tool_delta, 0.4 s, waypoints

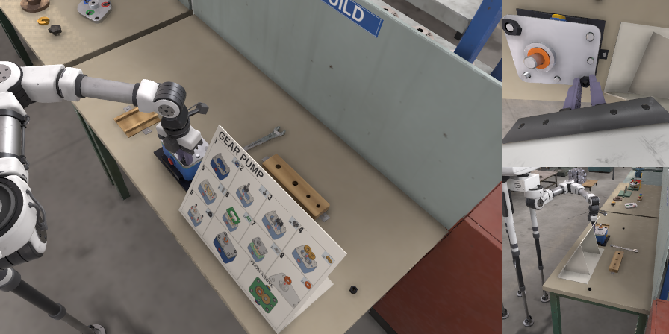R -150 893 643, 6 100 -1, 85 -6 -53, 16. Base. Camera 998, 3 82 57, 100 -3 0

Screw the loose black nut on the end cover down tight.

R500500499492510599496 B500500500
